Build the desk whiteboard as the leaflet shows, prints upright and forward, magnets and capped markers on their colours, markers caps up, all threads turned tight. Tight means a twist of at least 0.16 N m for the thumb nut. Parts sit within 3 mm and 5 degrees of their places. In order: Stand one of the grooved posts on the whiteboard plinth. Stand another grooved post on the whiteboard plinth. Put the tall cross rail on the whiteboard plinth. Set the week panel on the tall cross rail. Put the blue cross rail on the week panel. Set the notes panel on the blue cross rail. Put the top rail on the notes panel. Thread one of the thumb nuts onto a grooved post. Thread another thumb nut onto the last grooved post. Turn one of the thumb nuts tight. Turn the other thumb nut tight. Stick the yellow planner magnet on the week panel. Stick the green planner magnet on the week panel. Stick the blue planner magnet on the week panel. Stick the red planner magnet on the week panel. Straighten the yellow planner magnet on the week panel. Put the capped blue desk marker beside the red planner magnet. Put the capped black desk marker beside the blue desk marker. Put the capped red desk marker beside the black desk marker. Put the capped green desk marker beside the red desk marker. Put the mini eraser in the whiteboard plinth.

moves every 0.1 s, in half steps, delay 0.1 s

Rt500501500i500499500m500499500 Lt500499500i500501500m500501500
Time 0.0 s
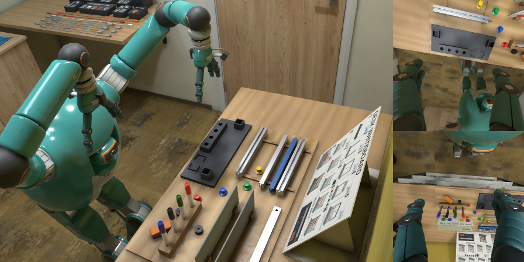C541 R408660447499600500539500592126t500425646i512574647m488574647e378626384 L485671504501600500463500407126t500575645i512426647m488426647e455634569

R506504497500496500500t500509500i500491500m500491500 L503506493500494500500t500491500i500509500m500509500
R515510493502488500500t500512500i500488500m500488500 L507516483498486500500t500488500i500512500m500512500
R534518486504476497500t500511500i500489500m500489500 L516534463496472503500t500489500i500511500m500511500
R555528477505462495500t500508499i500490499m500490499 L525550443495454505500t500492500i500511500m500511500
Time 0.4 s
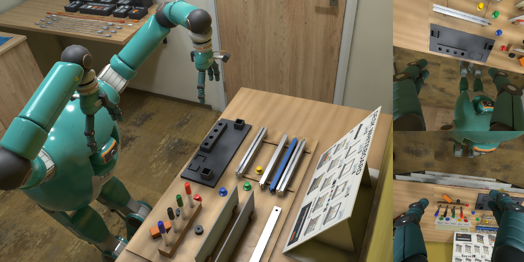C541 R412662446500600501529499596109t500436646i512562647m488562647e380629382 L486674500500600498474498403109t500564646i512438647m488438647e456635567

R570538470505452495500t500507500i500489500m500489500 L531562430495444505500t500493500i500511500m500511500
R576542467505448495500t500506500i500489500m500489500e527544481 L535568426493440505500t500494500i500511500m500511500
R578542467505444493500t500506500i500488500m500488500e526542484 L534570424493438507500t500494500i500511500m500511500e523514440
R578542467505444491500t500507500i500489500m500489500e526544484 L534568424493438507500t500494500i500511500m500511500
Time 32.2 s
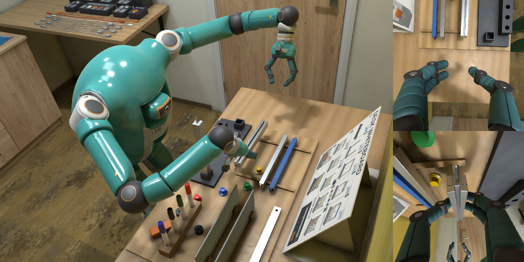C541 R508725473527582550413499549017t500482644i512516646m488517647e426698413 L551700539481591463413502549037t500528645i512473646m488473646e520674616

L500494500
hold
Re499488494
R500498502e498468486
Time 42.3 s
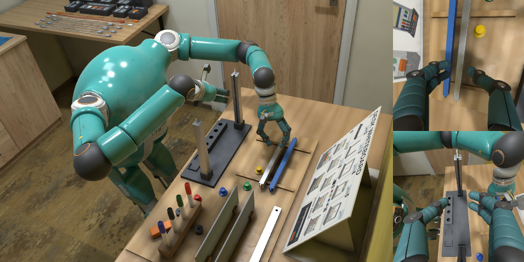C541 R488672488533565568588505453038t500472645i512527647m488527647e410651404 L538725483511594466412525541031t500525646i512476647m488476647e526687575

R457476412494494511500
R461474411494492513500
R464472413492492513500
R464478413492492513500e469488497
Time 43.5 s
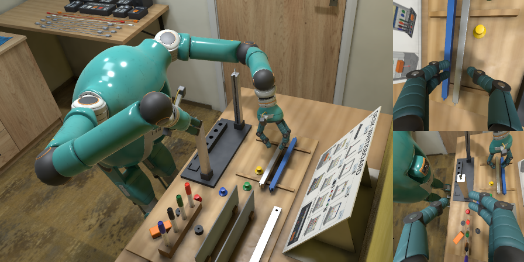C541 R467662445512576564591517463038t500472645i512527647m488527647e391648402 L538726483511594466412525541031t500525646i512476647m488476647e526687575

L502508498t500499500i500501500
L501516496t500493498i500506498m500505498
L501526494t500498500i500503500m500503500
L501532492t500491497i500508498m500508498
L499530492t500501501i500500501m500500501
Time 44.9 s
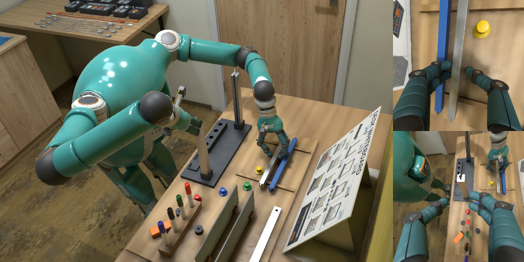C541 R467662445512576564591517463038t500472645i512527647m488527647e391648402 L538735480511594466412525541019t500519646i512482647m488482647e525692574

Lt500495500i500506500m500505500
Lt500495500i500506500m500505500
Lt500499500i500501500m500505500
Lt500494497i500505497m500504498
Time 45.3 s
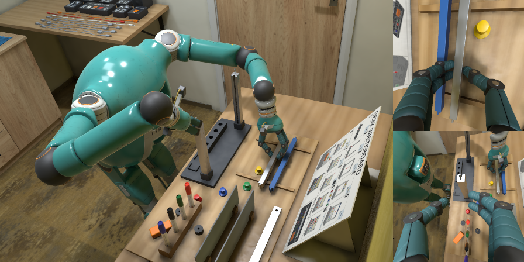C541 R467662445512576564591517463038t500472645i512527647m488527647e391648402 L538735480511594466412525541013t500516646i512485648m488485647e525692574

Lt500484492i500513494m500511494
Lt500475487i500519491m500518491
Lt500474486i500520491m500519491
hold
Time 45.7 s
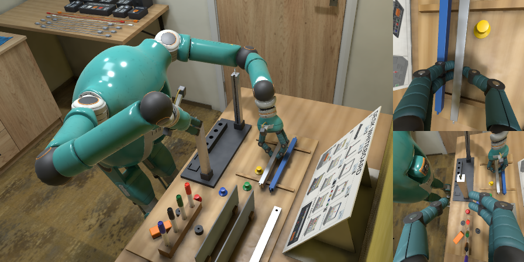C541 R467662445512576564591517463038t500472645i512527647m488527647e391648402 L538735480511594466412525541010t500514645i512487646m488487646e525692574

hold
L500486500
L500470500
L498444500
L492422503503500504500
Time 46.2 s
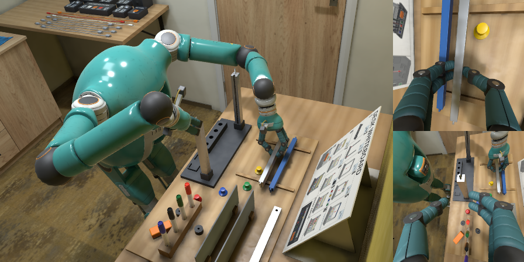C541 R467662445512576564591517463038t500472645i512527647m488527647e391648402 L538731480511594466412525541010t500514645i512487646m488487646e525688573

L481410507506500509500
L471408511508500513500
L466408514508500515500
L464408514508500515500
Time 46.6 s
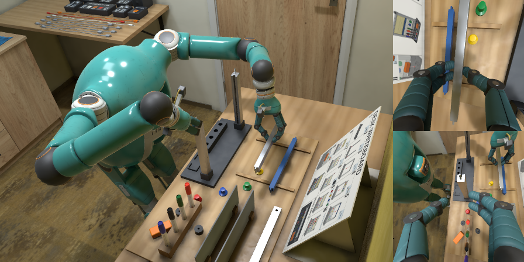C541 R467662445512576564591517463038t500472645i512527647m488527647e391648402 L533714482506595470411519542010t500514645i512487646m488487646e527680571

L462408514508498515500
L461408512508500515500
L461410512511500516500e494424491
L461412512511500516500e491402495
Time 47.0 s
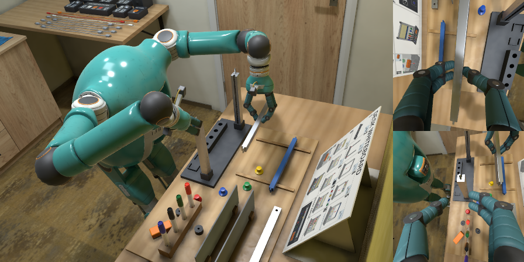C541 R467662445512576564591517463038t500472645i512527647m488527647e392648402 L523691486493597476410504543010t500514645i512487646m488487646e526664567

L462414516509500517500e488414498
L458420517509500517500e484426501
R500500500 L455436520508500515500e485438507
L449458524508500515500e490458512
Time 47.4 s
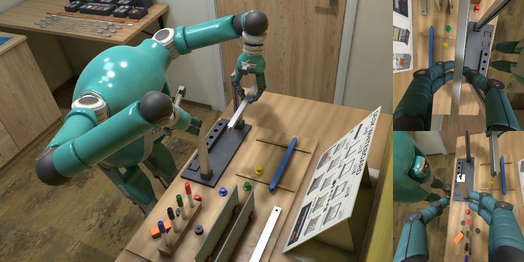C541 R467662445512576564591517463038t500472645i512527647m488527647e392648402 L514672489482597483410490543010t500514645i512487646m488487646e523646567

L450478526508500515500e495476517
L454490526508500513500
L457498523506500511500
L463502520504500510500
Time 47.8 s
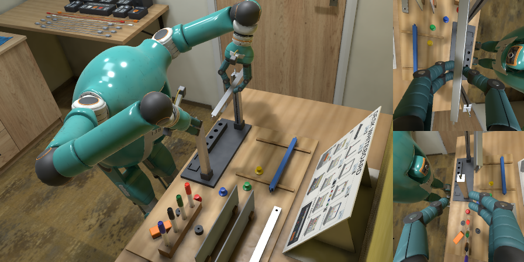C541 R467662445512576564591517463038t500472645i512527647m488527647e392648402 L503668495472595489412479542010t500514645i512487646m488487646e523643570

L474502514503500508500
L483502509503500506500
hold
L498500500
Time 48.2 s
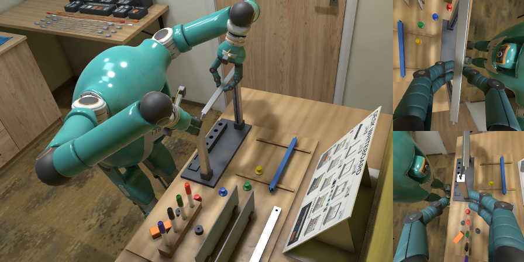C541 R467662445512576564591517463038t500472645i512527647m488527647e392648402 L498668498468594491413474541010t500514645i512487646m488487646e523644571

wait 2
L500502500502502502500
L496502501503502506500
L496504499503502508500
L498508498503502506500
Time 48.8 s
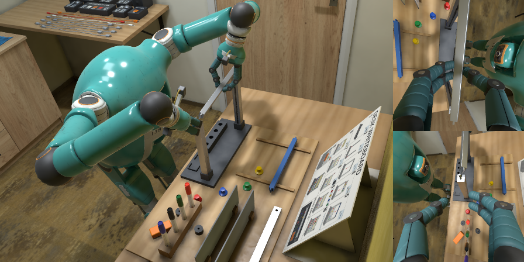C541 R467662445512576564591517463038t500472645i512527647m488527647e392648402 L497669498465593493414471541010t500514645i512487646m488487646e523645570

L498510498502502502500
L498508498
L497506496
L497504494498500502500
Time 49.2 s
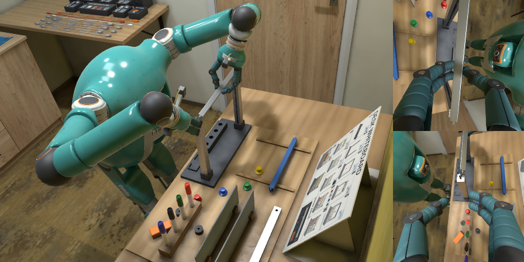C541 R467662445512576564591517463038t500472645i512527647m488527647e392648402 L496670498463593495415469542010t500514645i512487646m488487646e523646569

L497506496496500503500
L500506500496500503500
L500506502496500503500
L500508500
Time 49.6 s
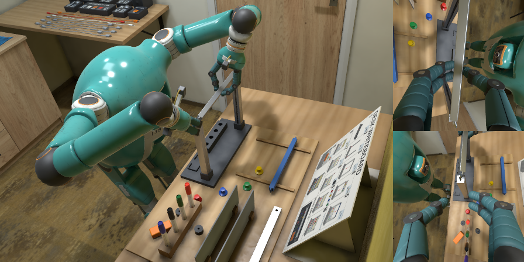C541 R467662445512576564591517463038t500472645i512527647m488527647e392648402 L496672497462592493415468543010t500514645i512487646m488487646e524648570

L500508500498500500500
L500506500
L500500500
hold
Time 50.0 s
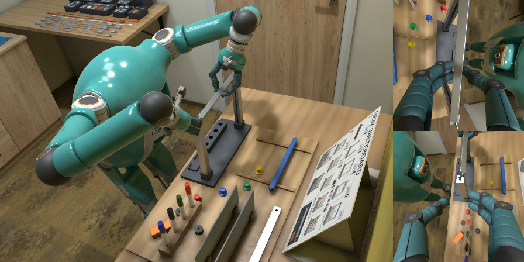C541 R467662445512576564591517463038t500472645i512527647m488527647e392648402 L496673497461592491415468543010t500514645i512487646m488487646e524648571

hold
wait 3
L498500502492500489500
L495498505486500476500
L493500507485500472500
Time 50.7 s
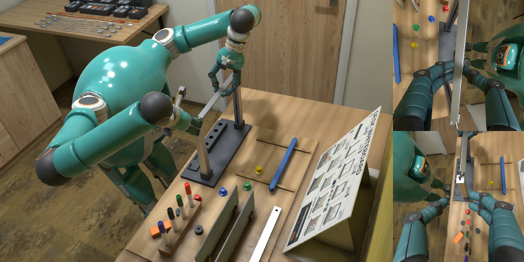C541 R467662445512576564591517463038t500472645i512527647m488527647e392648402 L496673497467594488414475544010t500514645i512487646m488487646e524648572

L493500505483500472500
L495502505483500472500
L495504505485500472500
L495508505486500476500
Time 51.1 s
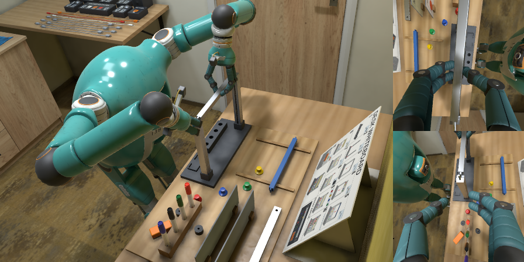C541 R467662445512576564591517463038t500472645i512527647m488527647e392648402 L495673498491596475411503545010t500514645i512487646m488487646e524644579

L495512505489502480500
L498514502494500487500
L500514500497500496500
hold
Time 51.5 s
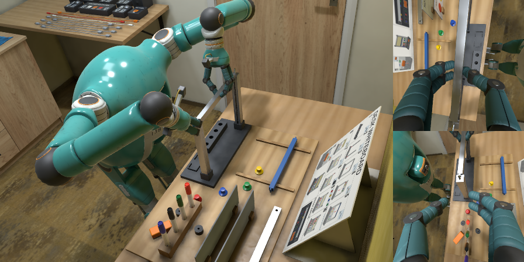C541 R467662445512576564591517463038t500472645i512527647m488527647e392648402 L495676499500595469412515545010t500514645i512487646m488487646e524644581

hold
hold
Le496490503
Le490470516
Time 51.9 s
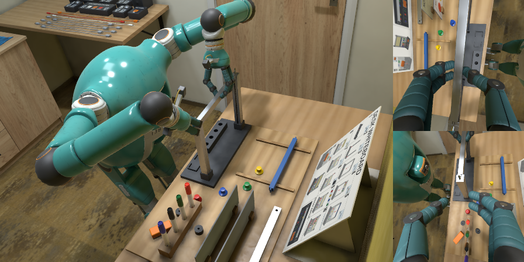C541 R467662445512576564591517463038t500472645i512527647m488527647e392648402 L495676499500595469412515545010t500514645i512487646m488487646e524644582

L500500500e483454521
Re496492503 Le477448522
Le477450520
Re504510497 L500504502e477456518
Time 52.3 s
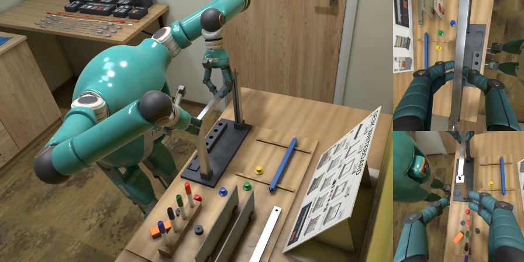C541 R467663445512576564591518463038t500472645i512527647m488527647e391648402 L495677499500595470412514545010t500514645i512487646m488487646e519634586

Le470446517
Le472454513
Le469454511
Le469456509
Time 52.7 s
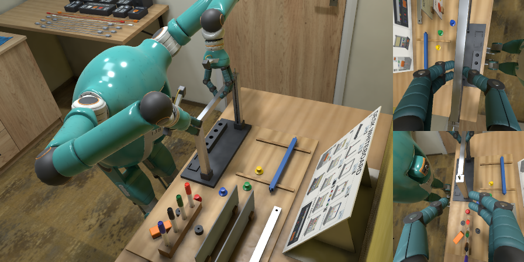C541 R467662445512576564591517463038t500472645i512527647m488527647e392648402 L494677499500595469412515546010t500514645i512487646m488487646e513623589

Le467456507
L500500500500498500500e466456505
Le466460501
L500498500e462458502
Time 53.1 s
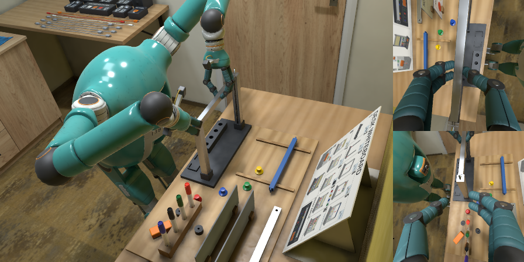C541 R467662445512576564591517463038t500472645i512527647m488527647e391648402 L494676499500595469412515545010t500514645i512487646m488487646e505613590

L502500502e467466499
Le482480501
hold
hold
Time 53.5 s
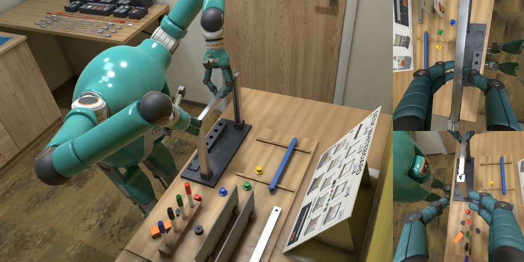C541 R467662445512576564591517463038t500472645i512527647m488527647e391648402 L495676499500595469412515545010t500514645i512487646m488487646e501609590

hold
hold
L498510500
L498522500e514514500
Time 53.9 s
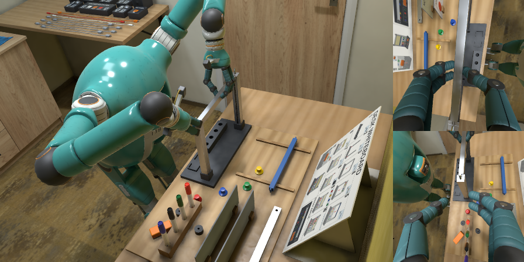C541 R467662445512576564591517463038t500472645i512527647m488527647e391648402 L495677499500595469412515545010t500514645i512487646m488487646e501609590

L500542500498500498500e528528496
L502560500e533536493
L500574500498500498500
L498580500
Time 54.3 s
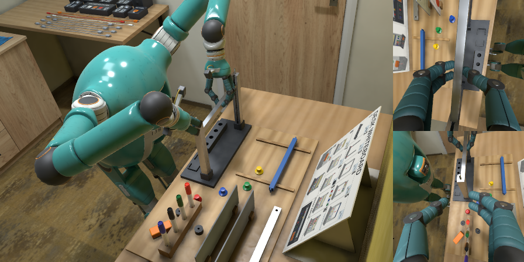C541 R467662445512576564591517463038t500472645i512527647m488527647e391648402 L495690499501595468412516545010t500514645i512487646m488487646e507615588

L496578501497500496500
L498580502
L498580502500500498500e513514468
L500580502499500496500e510514462
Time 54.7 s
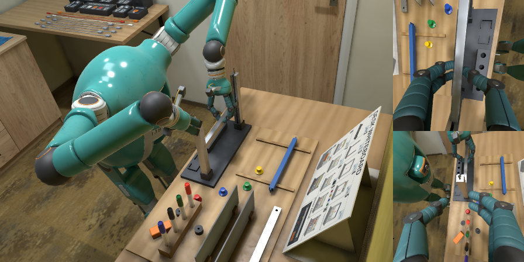C541 R467662445512576564591517463038t500472645i512527647m488527647e391648402 L495708499503594467412519545010t500514645i512487646m488487646e511619582

L500578500e514520461
L498576500498500498500e516528461
L498558502
L498542502
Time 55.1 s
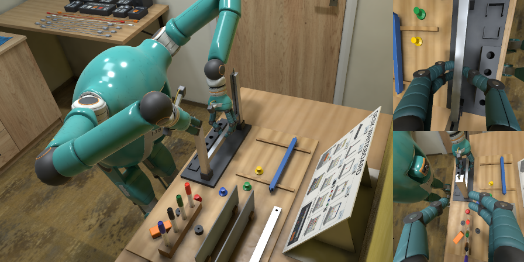C541 R467662445512576564591517463038t500472645i512527647m488527647e392648402 L495724498505594466413521544010t500514645i512487646m488487646e514625574

L498520500
L498508502
L498504502
hold
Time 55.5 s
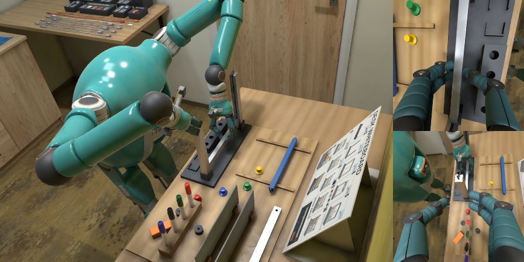C541 R467662445512576564591517463038t500472645i512527647m488527647e391648402 L495727498505594465413521544010t500514644i512486646m488487646e515626573

hold
L500500500500500500500
hold
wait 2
L500500500
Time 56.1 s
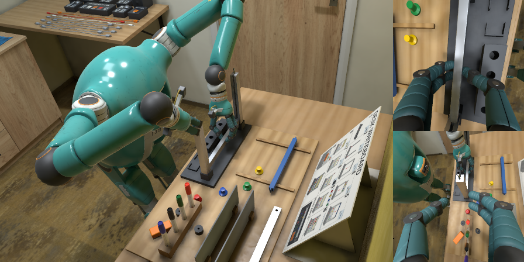C541 R467662445512576564591517463038t500472645i512527647m488527647e391648402 L495727498505594465413521544010t500514644i512486646m488487646e515626573

hold
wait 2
R503508491496500501500t500504501i500495500m500494500 L500502502t500483492i500514495m500514495
R507520481492500501500 L498502502502500500500t500495498i500504499m500504499
R514538463487502504500t500504500i500495500 Lt500501500i500499500m500499500
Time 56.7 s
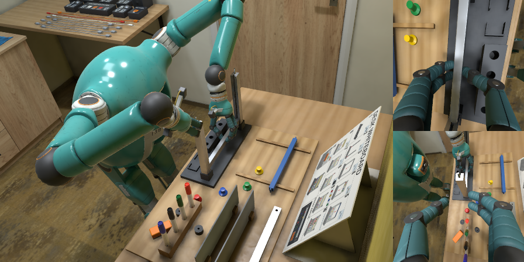C541 R467664443512578561591516462032t500475646i512524647m488523647e392649402 L495727498505594466413521544011t500514644i512486647m488486646e515626573

R520552448479502505500t500505499i500496499m500496499 Lt500503500i500498500m500498500
R527560441473502506500t500514495i500489497m500489497 L500502502t500504500i500498499m500498499
R530562436469502507500t500501500i500499500m500499500 L500498502t500505500i500496499m500497499
R532562434467502507500m500502501 L499486506t500507501i500492500m500493500
